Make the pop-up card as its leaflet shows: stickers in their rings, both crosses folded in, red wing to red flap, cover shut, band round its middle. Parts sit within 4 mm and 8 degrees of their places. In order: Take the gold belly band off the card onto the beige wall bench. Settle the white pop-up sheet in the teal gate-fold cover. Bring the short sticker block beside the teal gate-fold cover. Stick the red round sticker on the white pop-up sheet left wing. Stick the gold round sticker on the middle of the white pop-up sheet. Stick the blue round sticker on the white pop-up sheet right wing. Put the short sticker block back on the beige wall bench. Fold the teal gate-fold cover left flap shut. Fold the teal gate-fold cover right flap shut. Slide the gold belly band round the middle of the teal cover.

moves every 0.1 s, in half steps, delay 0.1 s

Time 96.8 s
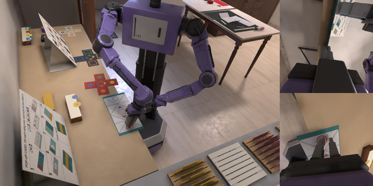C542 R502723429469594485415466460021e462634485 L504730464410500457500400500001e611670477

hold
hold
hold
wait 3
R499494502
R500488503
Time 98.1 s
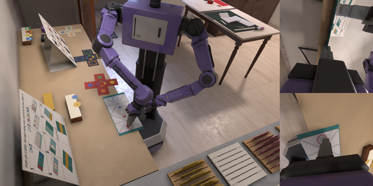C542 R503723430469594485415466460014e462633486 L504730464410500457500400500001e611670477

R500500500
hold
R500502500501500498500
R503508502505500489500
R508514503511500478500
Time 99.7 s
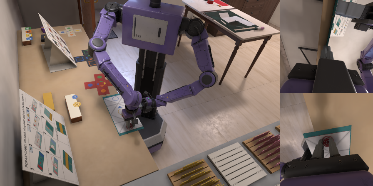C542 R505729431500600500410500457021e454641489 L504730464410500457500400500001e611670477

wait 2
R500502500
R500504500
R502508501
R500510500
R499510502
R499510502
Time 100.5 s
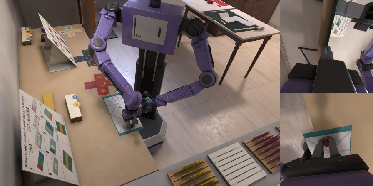C542 R505730431500600499410500457022e454641489 L504730464410500457500400500001e611670477

hold
hold
R502506501
R503506502502500501504
hold
hold
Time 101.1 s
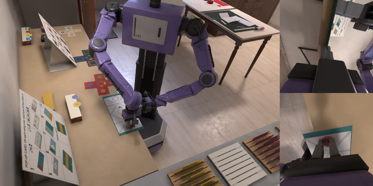C542 R506730431499600500410499457026e455641489 L504730464410500457500400500001e611670477

hold
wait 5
R502498501
R502488501
R502472501
R500458500
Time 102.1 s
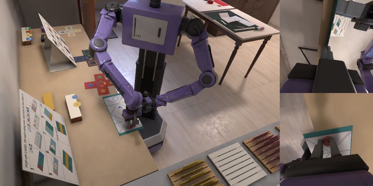C542 R506729431499600500410499457026e454640488 L504730464410500457500400500001e611670477

R499464502
R499480502
hold
hold
hold
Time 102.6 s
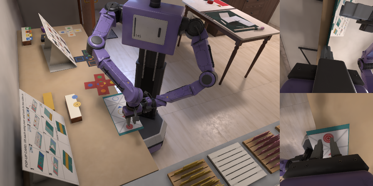C542 R506724431499600500410500457026e452638488 L504730464410500457500400500001e611670477

hold
hold
hold
R468496514495500511494
R433490528489500522500e444478509
R395486543483500534500
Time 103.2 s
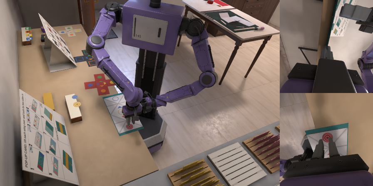C542 R499723434492600496410491457020e449636488 L504730464410500457500400500001e611670477

R375482553481500540500
R366480556480500545500
R362480558479502546500
R362480558479502549500
R363478559479502549500
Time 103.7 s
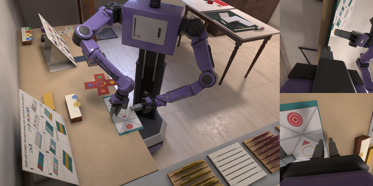C542 R471719445461590480419456462020e433625493 L504730464410500457500400500001e612670477

R363476559479502549500
R363476559479502549500
R363476559479500549500
R367476557479500546500
R385476550482500542500
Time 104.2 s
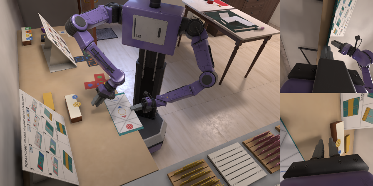C542 R445714456436570469437428470020e428614496 L504730464410500457500400500001e612670477

R409480540487502532500
R445488525492502521500
R473494513
hold
hold
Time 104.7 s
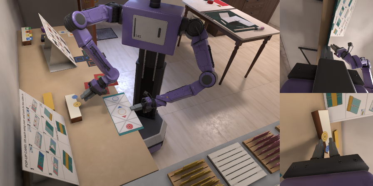C542 R433712462426557465448418475020e428611496 L504730464410500457500400500001e612670477

R500500500
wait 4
R494522498
R489542495500498500500
R483550493
R483542493
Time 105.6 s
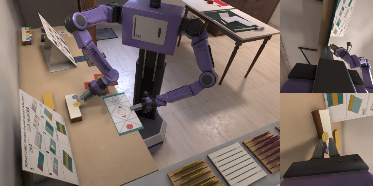C542 R432716461426557465448418475020e428616496 L504730464410500457500400500001e612670477

R483526493
R483514493
R483504493
R483498493
R491492496
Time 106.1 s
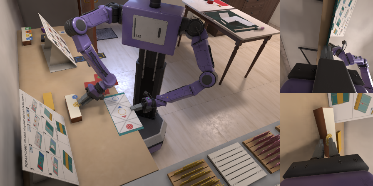C542 R428720460426557465448418475020e427618496 L504730464410500457500400500001e612670477

R498486499
hold
hold
hold
R500498500500500500480
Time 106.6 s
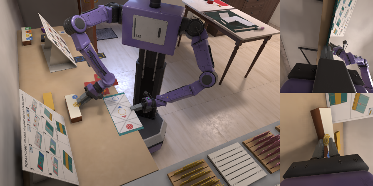C542 R427719459426557465448418475020e426617497 L504730464410500457500400500001e612670477

hold
hold
R498500499
hold
hold
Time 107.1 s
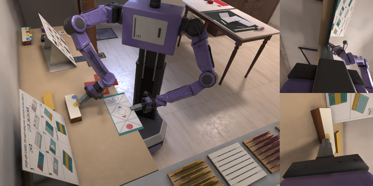C542 R427718459426557464448418475000e426616497 L504730464410500457500400500001e612670477

hold
hold
R498490499
R494480498
R492468497
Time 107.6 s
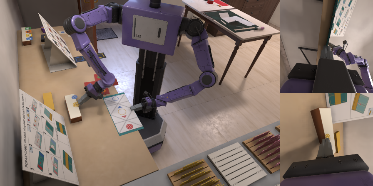C542 R427718459426557465448418475000e426615497 L504730464410500457500400500001e612670477

R494458498
R498446499
R507442500
R536462499503500492500
R568488498507502483500
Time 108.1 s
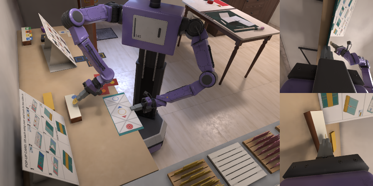C542 R427708459426558464448418475000e424607500 L504730464410500457500400500001e612670477

R601510497513502472500
R624520493517502466500e509530487
R636524493517500463500
R641524493517500463500
R640522495516500465500
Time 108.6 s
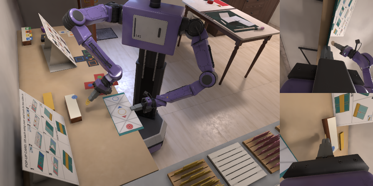C542 R453711457442577473430436467000e427612497 L504730464410500457500400500001e612670477

R641522493515500466500
R641522493516500465500
R638524494516500465500
R618528497515500469500
R591530497510500475500
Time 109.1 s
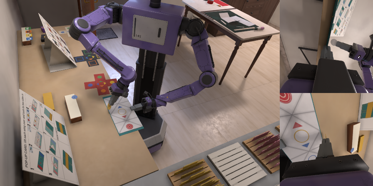C542 R480715456461590482418457462000e435622491 L504730464410500457500400500001e612670477

R556524498506500485500
hold
hold
hold
hold
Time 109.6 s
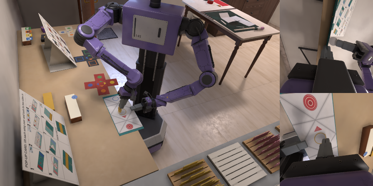C542 R489718456469594486415466461000e438625490 L504730464410500457500400500001e612670477

hold
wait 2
R499510502
R499518504
R499518504
R500508503500500500527
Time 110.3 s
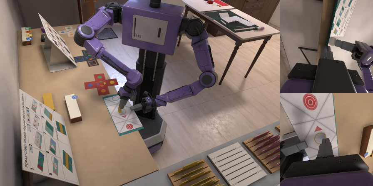C542 R489720457469594486415466460000e438627490 L504730464410500457500400500001e612670477

R500502500
hold
hold
R500502500501500498500
R506510502505500489500
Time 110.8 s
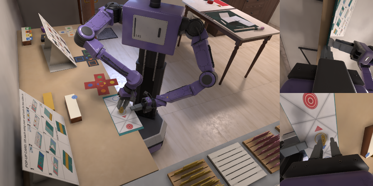C542 R489721457469594486415466460027e438627490 L504730464410500457500400500001e612670477

R509520504509500477500
R513528507513500468500
R513528507516500465500
R513528507516500465500
R511528505515500466500
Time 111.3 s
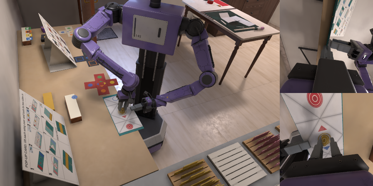C542 R492726458489599495410488458027e431634495 L504730464410500457500400500001e612670477

R508520503510500475500
hold
hold
hold
R498502499
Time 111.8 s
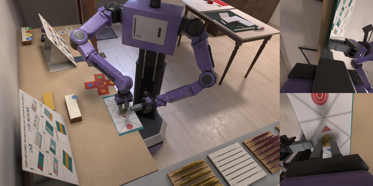C542 R493728458500600500409500458027e428637498 L504730464410500457500400500001e611670477

hold
hold
R500500500
R500498500500500500493
R502498501
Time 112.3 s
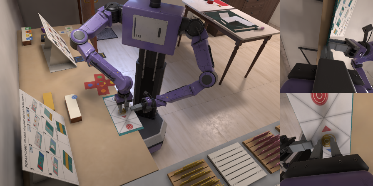C542 R493728458500600500409500458027e428637498 L504730464410500457500400500001e611670477

R502498501
R503500502
R503498502499500502493
hold
R504498501
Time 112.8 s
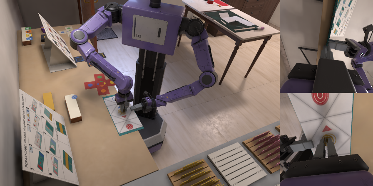C542 R493728459500600500409500458014e428637498 L504730464410500457500400500001e612670477

hold
hold
hold
R502500501500500500487
hold
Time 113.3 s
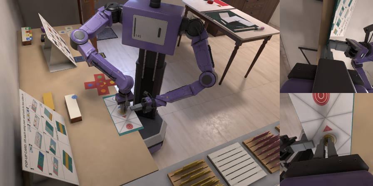C542 R494728459500600499409499458011e429637497 L504730464410500457500400500001e612670477

hold
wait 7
R498500499
R498498499
R497496498
R497496498
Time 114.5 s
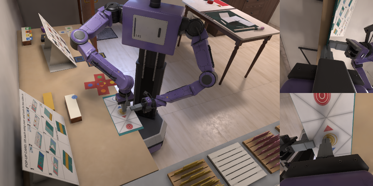C542 R494728459500600500409500458000e429636497 L504730464410500457500400500001e611670477

R495494496500500500500
R495494496
R492494497
R492494497
R491492496
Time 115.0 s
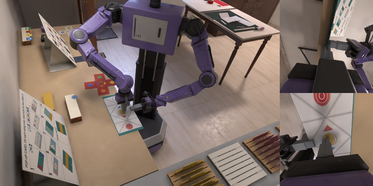C542 R494727459501600500409500458000e428636498 L504730463410500457500400500001e611670477

R492490494
hold
R498496499
hold
hold
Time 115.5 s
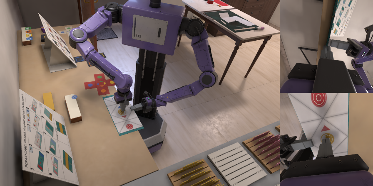C542 R492725458500600500409500458000e427635498 L504730464410500457500400500001e612670477

R500504500
R502506501
R502510501
R502510501
R502510501
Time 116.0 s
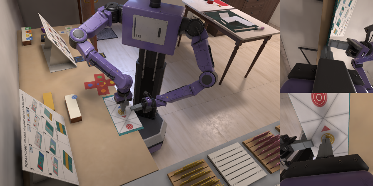C542 R493726458500600500409500458000e428636498 L504730464410500457500400500001e611670477

hold
R500506500
hold
hold
hold
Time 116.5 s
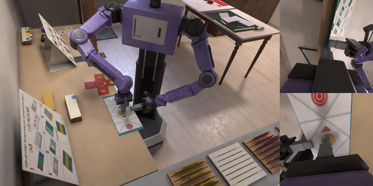C542 R493728458500600500409500458000e428636498 L504730464410500457500400500001e611670477

R500500500500500500513
R500502500
hold
R500502500
R500502500500500500507
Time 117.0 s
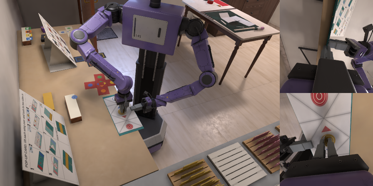C542 R493728458500600500409500458013e428636498 L504730464410500457500400500001e612670477

hold
R500502500500500500507
hold
R502502501
hold
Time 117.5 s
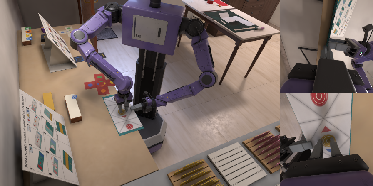C542 R493728458500600500409500458027e428637498 L504730464410500457500400500001e612670477

hold
hold
R500504500
R500506500
R500510500
R500510500
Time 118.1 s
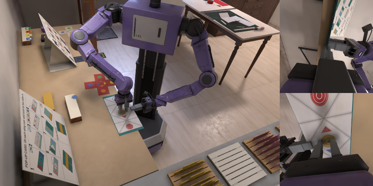C542 R493729458500600500409500458027e429637498 L504730464410500457500400500001e612670477

R499508502
R500504500
R500504500
hold
R502504501
R503504502500500500505
hold
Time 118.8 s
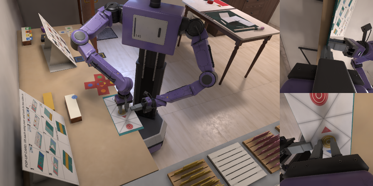C542 R493730458500600500409499458032e429638497 L504730464410500457500400500001e611670477

hold
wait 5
R503502502
R503496502
R503486502
R502468501
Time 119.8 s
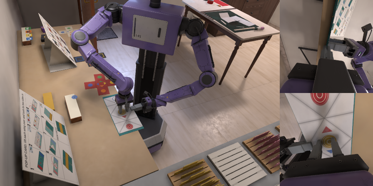C542 R494729458500600500409500458032e429637497 L504730464410500457500400500001e612670477

R500456500
R498464499
hold
hold
hold
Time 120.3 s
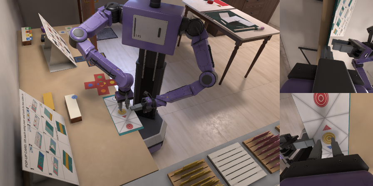C542 R493724458500600500409500458032e428634497 L504730464410500457500400500001e612670477

hold
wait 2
R463494510493500513488e484490508
R423490521487500528500
R382484530479500542500
R363480536476500550500
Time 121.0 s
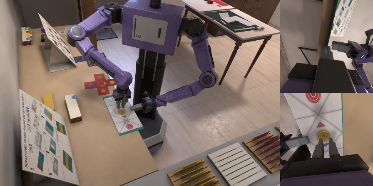C542 R483722461487599494410486458020e424630499 L504730464410500457500400500001e612670477

R350476540476500554500
R347474540476500557500
R347474540476500557500
R347472540473500557500
R347470540473500557500
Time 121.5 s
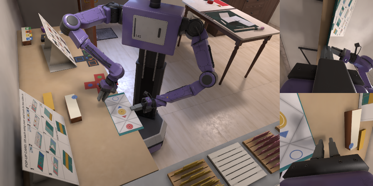C542 R451717469451584476424445464020e417617504 L504730464410500457500400500001e612670477

R353470539475500556500
R371472535479500549500e506474499
R398478528483500540500e504484498
R437484519488500526500e505494496
Re506498495
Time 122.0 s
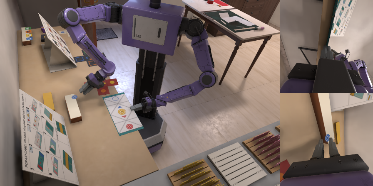C542 R426712476428559465446419475020e417611505 L504730464410500457500400500001e612670477

hold
R497500500
hold
hold
R500500500
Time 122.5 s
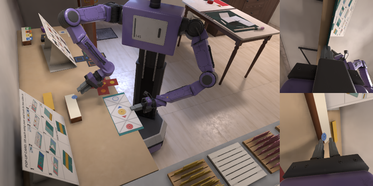C542 R425712476426557464448418475020e418611504 L504730464410500457500400500001e612671477

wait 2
R492522497
R484542495
R477550494
R479542492500498500500
R481526492
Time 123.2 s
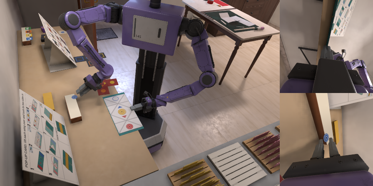C542 R422718475426557464449418475020e418617504 L504730464410500457500400500001e612671477

R483514493
R483502493
R485496494
R489490495
R495484496
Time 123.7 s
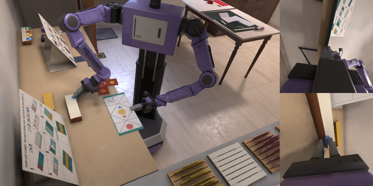C542 R418720474426557464449418475020e416617505 L504730464410500457500400500001e612671477

R498480499
R500478500
hold
R500492500
hold
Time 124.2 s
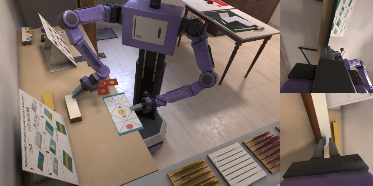C542 R418716473426557464449418475020e415614506 L504730464410500457500400500001e612671477

hold
hold
R500500500500500500480
hold
hold
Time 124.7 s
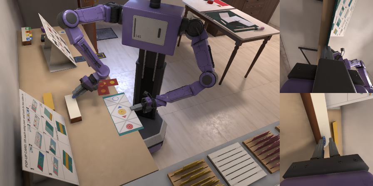C542 R418716473426557464449418475003e415614506 L504730464410500457500400500001e612671477

hold
hold
hold
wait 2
R498490499
R495480496
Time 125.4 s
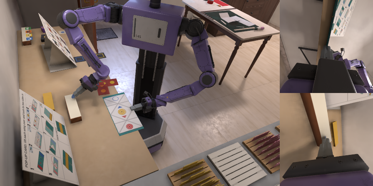C542 R418716473426557464449418475000e415614506 L504730464410500457500400500001e612671477

R492466497
R494458498
R496446499
R506444502501500498500
R541466508505500489500
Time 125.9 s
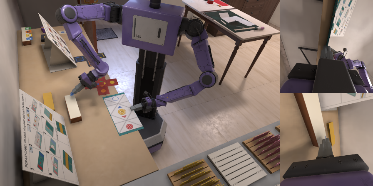C542 R417708473427557464448418475000e413606511 L504730464410500457500400500001e612671477

R583498515511502478500
R622524522517502466500
R646536527521502458500
R658538528521500458500
R661540530519500460500
